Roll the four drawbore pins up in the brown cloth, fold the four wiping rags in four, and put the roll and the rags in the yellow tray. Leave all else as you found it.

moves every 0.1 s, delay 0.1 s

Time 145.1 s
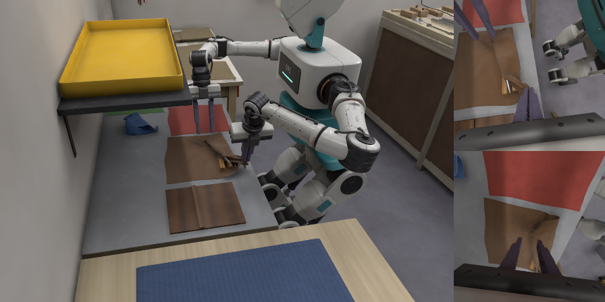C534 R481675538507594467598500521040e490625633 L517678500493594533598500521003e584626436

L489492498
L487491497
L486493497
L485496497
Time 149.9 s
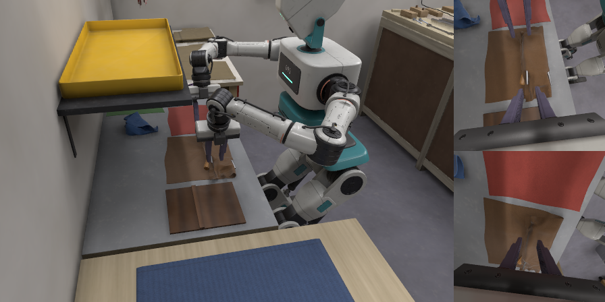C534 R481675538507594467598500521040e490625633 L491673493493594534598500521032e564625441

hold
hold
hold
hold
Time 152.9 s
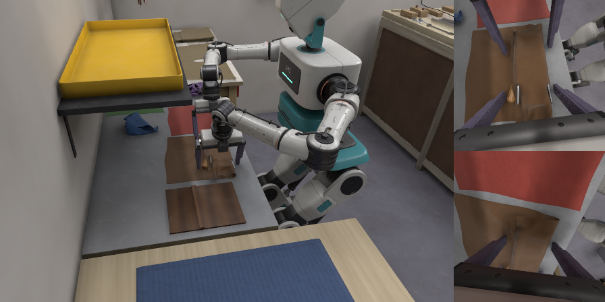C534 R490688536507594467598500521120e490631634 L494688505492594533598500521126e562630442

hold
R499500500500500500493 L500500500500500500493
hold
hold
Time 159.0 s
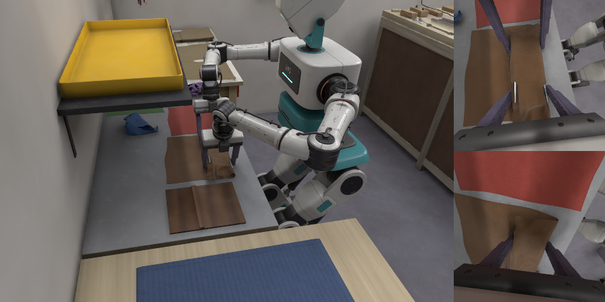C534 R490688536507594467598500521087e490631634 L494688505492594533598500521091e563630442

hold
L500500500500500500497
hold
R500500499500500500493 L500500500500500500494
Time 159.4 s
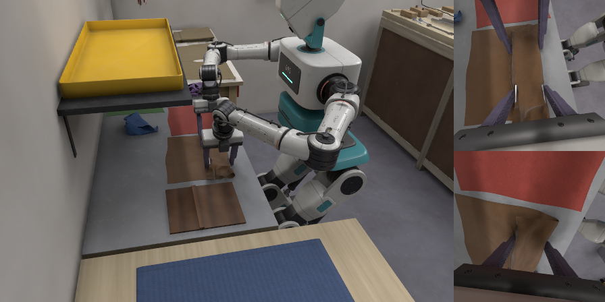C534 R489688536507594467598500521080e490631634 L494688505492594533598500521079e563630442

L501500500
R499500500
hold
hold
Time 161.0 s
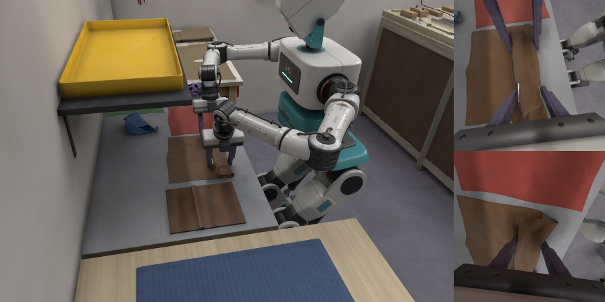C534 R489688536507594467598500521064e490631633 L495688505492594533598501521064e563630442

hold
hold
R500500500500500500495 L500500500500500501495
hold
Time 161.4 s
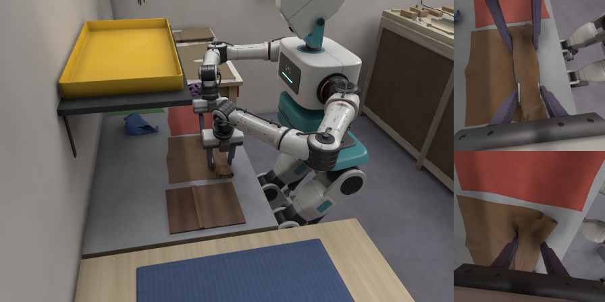C534 R489688536507594467598500521059e490631633 L495688505493594533598500521061e563630442

hold
hold
R499500500500500500494 L501500500500500500494
hold
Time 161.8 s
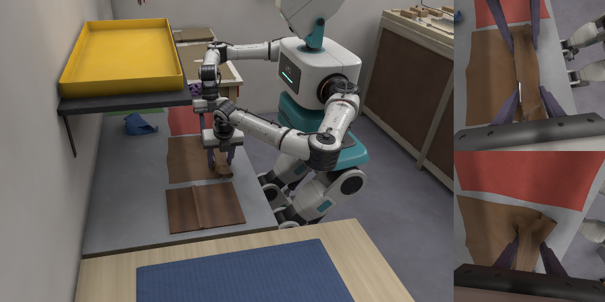C534 R489688536507594467598500521055e490631633 L495688505492594533598501521057e563630442

hold
hold
R500500500500500500495 L500500500500500499495
hold
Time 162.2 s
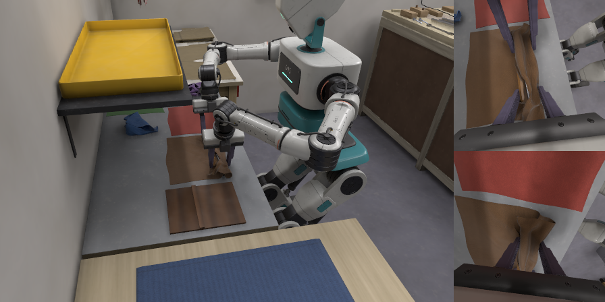C534 R489688536507594467598500521049e490631633 L495688505492594533598501521051e563630442

R499501499
hold
L501501501500501500506
R499500500500501500496
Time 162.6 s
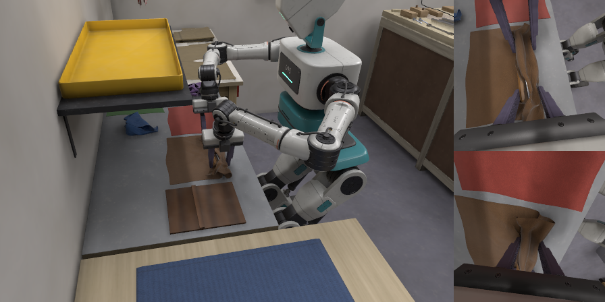C534 R489688536508594467598500522047e490631633 L495688505493594533598500522050e563630442

R499500500500501500509
L501501500
hold
hold
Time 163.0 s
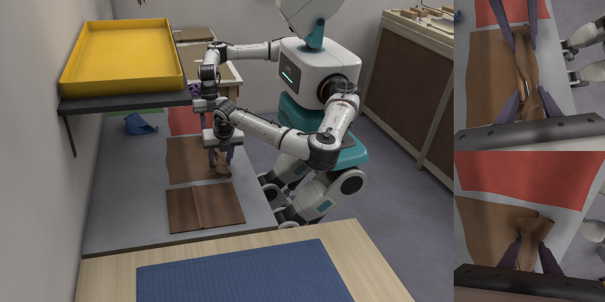C534 R489688536508594467598499521046e490631633 L495688505493594533598500522050e563630442

hold
R500500500500500500500 L500500500500500500500
hold
hold
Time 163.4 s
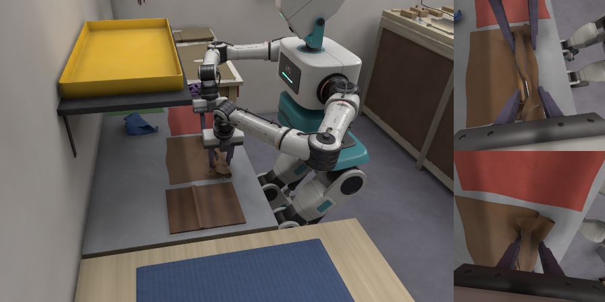C534 R489688536508594467598499522047e490631633 L495688505492594533598500522049e563630442

hold
hold
R500500500500500500506 L500500500500500500510
R499500500500500500513 L500500500500501500513
hold
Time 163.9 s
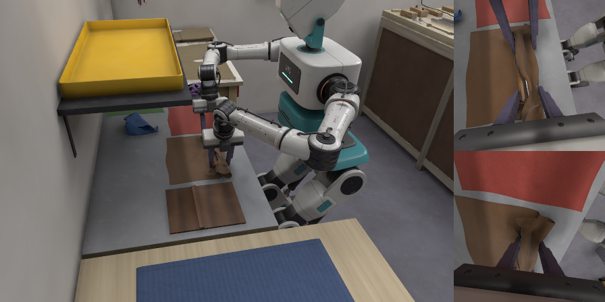C534 R489688536508594467598499522047e490631633 L495687505492594533598500522049e563630442

R499500500500501500520 L501501501500501500520
hold
L500499500500500500503
R500498500500500501503 L499497499
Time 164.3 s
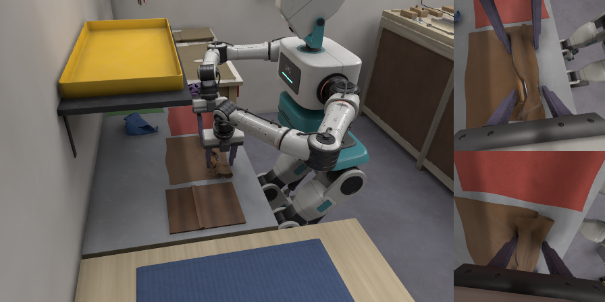C534 R488688536508594466598499521067e490631633 L495688505493594533598500521072e563630442

R500495500 L499495500
R500487500 L500487500
R500479500 L500480500
R501476500 L500477500
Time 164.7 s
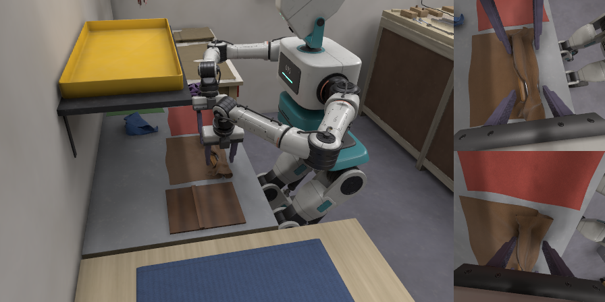C534 R488685536507594466598500521070e490630633 L495685505493594533598500521072e563629442

R500479500500500500493 L500479500500500500493
R498486500499500501500 L498486499501500502500
R494493500497500503500 L494493497502500504500
R485498501496500505500 L487498494502501506500
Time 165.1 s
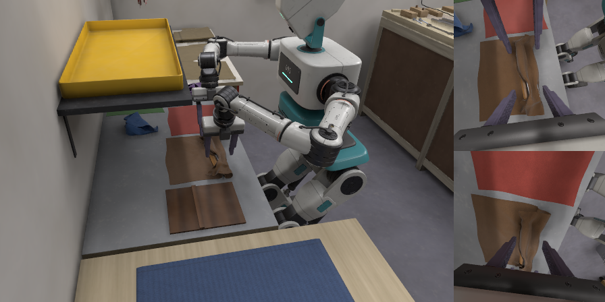C534 R488676536506594465598502521070e490626633 L494676505490594534598502521072e562626442

R476500502495500506500 L479500491503501507493
R469500503494500506493 L474500489503500508500
R468501503494499506500 L472501488503500508493
R471502502495499504493 L473502489503500506500e495500502
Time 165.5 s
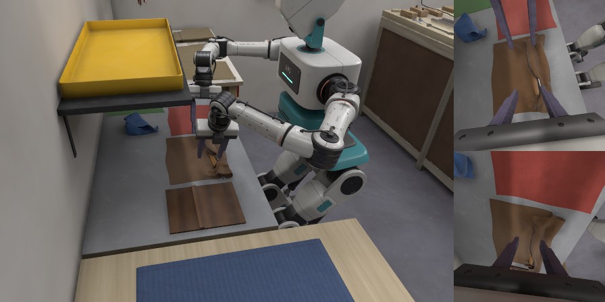C534 R477675537498591458597512521056e490627638 L485676501481591538597512521053e564628442

R475503501496500501500 L476503491503500503493e492502504
R477507500496500498493 L480506493503500500500e488505506
R479511499497500495500 L483512493504500497493e484504508
R481514499498500494493 L482514494504500496500
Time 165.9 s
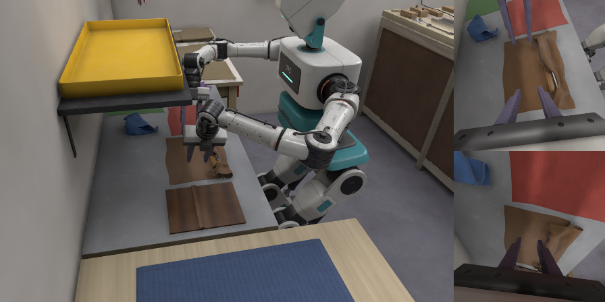C534 R466678538499588452597513521042e490630640 L475678497479588543597513521039e560629443

R482513499498500495500 L482513494504500496493
R482511498499500495495 L482511495503500496500
R482509498500500496500 L481509495502500496500
R482507497500500497500 L480507494501500497500
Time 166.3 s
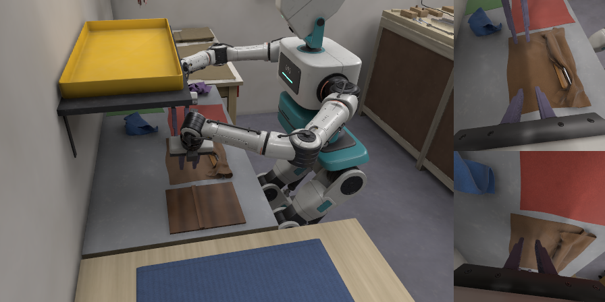C534 R459683537506587451598505521030e490634636 L468683495485587547598506521032e552631448

R483505498500500497500 L481505494501500497500
R486503498500500498500 L485503496500499498500
R490502499501501499500 L489502498500499499500
hold
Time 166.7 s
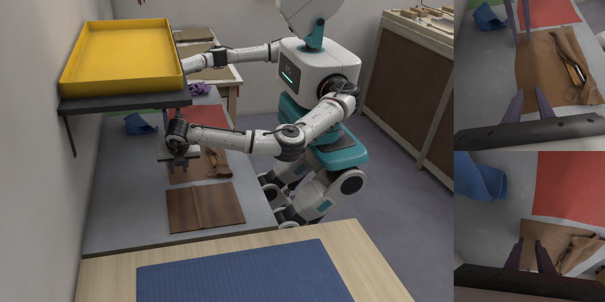C534 R451685536510586451598500521030e490635629 L460685493489586549598500521032e543632455

R499500500500500500500 L498500499499500500500
L500500500499500500500
hold
hold
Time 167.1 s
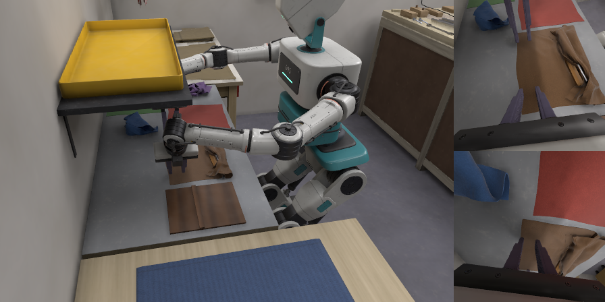C534 R451685536511587451598500521030e490634627 L459685492490587549598500521032e541632457

R499502500 L499501500
R499503500 L499502500
R499504499 L499504500
R499504499 L499504499
R499504500 L499504500
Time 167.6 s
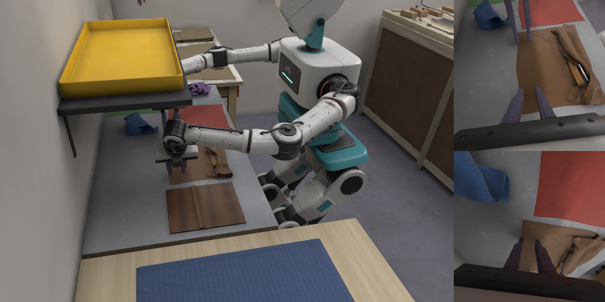C534 R450686536511587451598500521030e490635627 L459686492489587549598500521032e541632457

R499504500 L499505500
R500503500 L499504500
R500502500 L499502499
R500502500 L500502499500500500497
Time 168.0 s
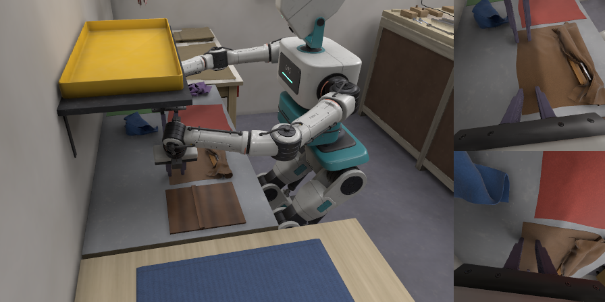C534 R450688536510587451598500521030e490636627 L458688492489587549598500521032e540633458

hold
L500502500
hold
hold
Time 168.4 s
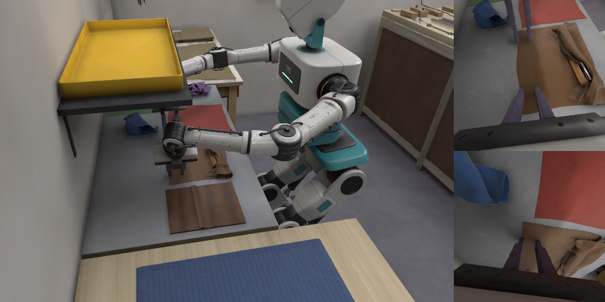C534 R450688536510587451598500521030e490636627 L458688492489587549598500521029e540633458

hold
R500502500500500500492 L501502500500500499494
R501502500 L501502500500500499490
L502502500
R502502500 L502502500500500500497
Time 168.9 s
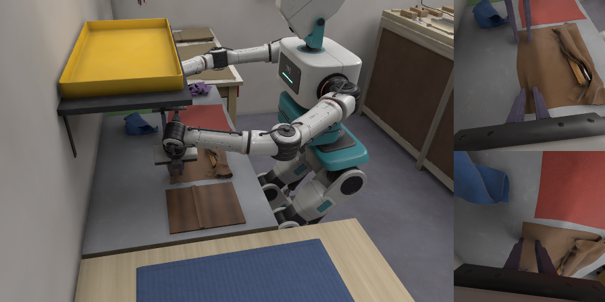C534 R450688536510586451598501521030e490636627 L458688492489587549598500521019e540633458

R502502501501500499490 L502502500
R502502501501500499490 L502502500500500500495
R502502501 L503502500
R503502501500500500496 L503502500499500499497
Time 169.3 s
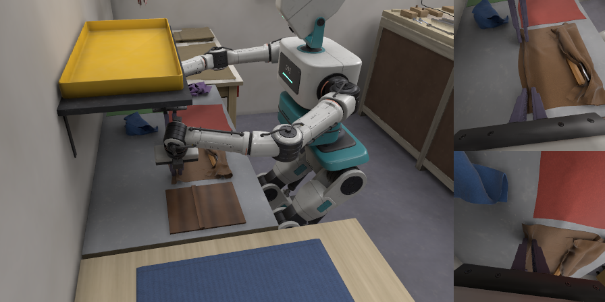C534 R450688536510587451598500521013e490636627 L459688492489586549598500521012e541633457

R503502501 L503502500
R503502501500500500497 L503502501500500499497
R503502501 L503502500
R503502501 L503502500
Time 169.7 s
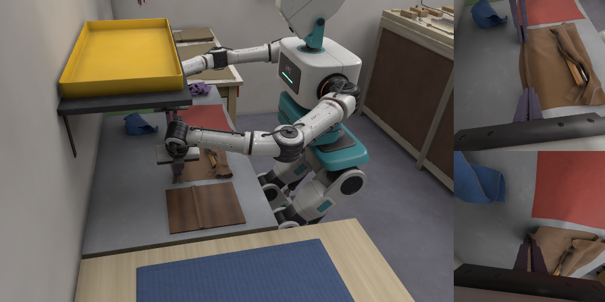C534 R452688536510587451598501521007e490636629 L460688493489587549598500521002e542633456

R503502501 L504502500
R503502501 L504502501
hold
R501502500
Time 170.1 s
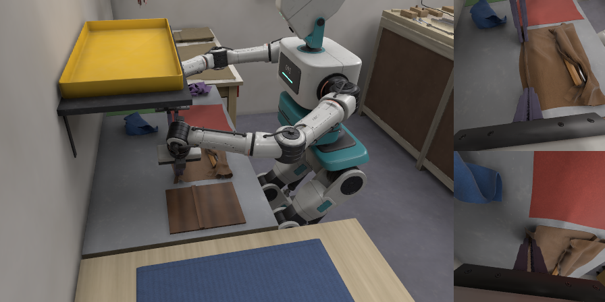C534 R453688536510587451598501521007e490636630 L461688493489587549598500521002e543634455

L501502500
hold
L501502500500500500500
R501498501500500503500 L502499500499500503500
R503495501499500506500 L504495500498500506500
R505489501498500509500 L506489501498500509500
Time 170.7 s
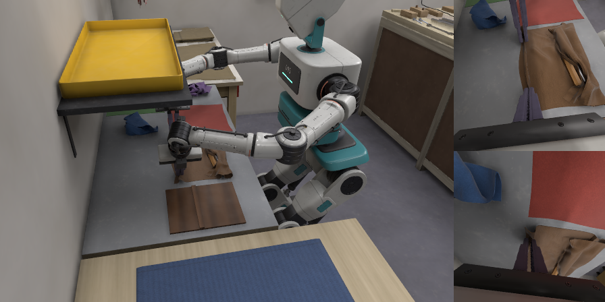C534 R453688536508587451598502521007e490636631 L461688493488587548598502521002e545634454

R506486502498500511500 L507485501498500512500e527494480
R508484502497500511500 L509485501498500511500
R509485502497500510500 L509485502498500509500
R509486502498500509500 L509485502498501509500
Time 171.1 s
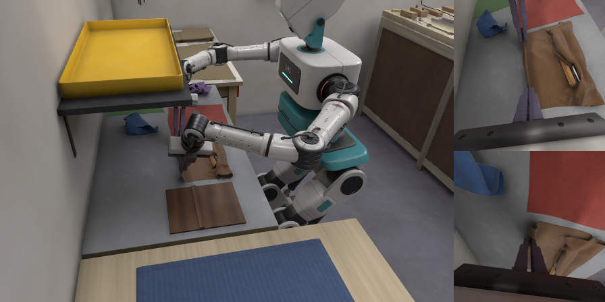C534 R456682537495585448596518520007e491634640 L465682493474585545596518521002e555632446

R510486502499500508500 L509485502499501509500
R510486502499499506500 L510487502499500507500
R511487503499499505500 L511488502499500505500
R512488503499500504500 L512488503499500504500
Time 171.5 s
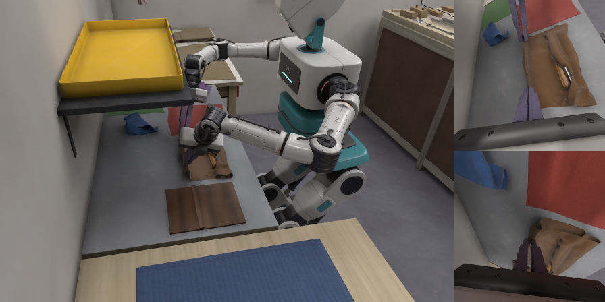C534 R460676538485583446593530520007e492632646 L469676494463583543593531520002e564631442

R513488503499500504500 L513488503499500504500
R513489503499500503500 L513488503500500504500
R514490503499500503500 L514489503500500503500
R514491503500500503500 L514491503499501503500
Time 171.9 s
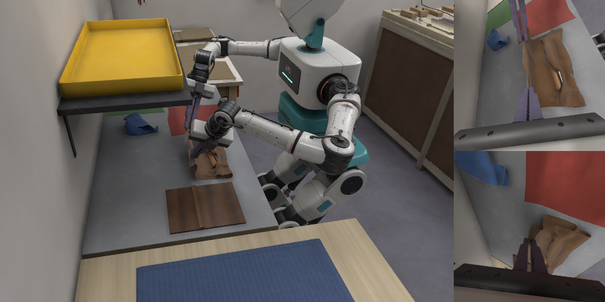C534 R466671539480580444591537519007e492630650 L474671496458580542591537520002e571630439

R514491503500500503500 L514492503499501503500
R514492503 L515493503
R515494503 L516493503
R515495503500500501500 L516494503500500500500
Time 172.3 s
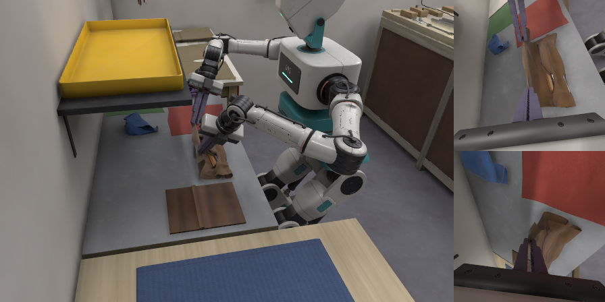C534 R472667541476579444589541519007e493628652 L481667497455579541589541519002e577629437

R515495503 L516495503
R516495504e501494503 L517496504500500501500
R516496504e501494503 L517496504
R513498503e501496503 L514497503
